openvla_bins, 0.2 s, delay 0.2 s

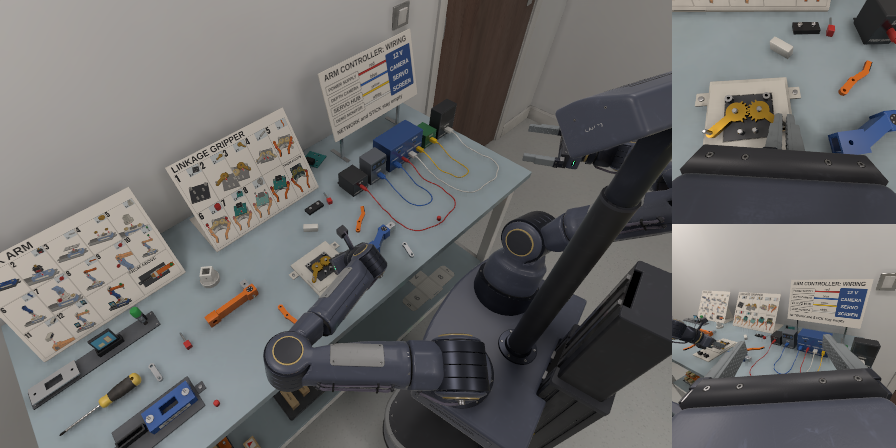R 525 -220 1074, -91 -22 35, 39 -76 52, 110. L 14 97 1187, -30 2 95, 86 -42 28, 5. Base. Camera 1007, -6 -64 -76

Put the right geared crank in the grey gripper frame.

128 128 128 128 128 128 255 128 128 128 128 128 128 46 128 128 128
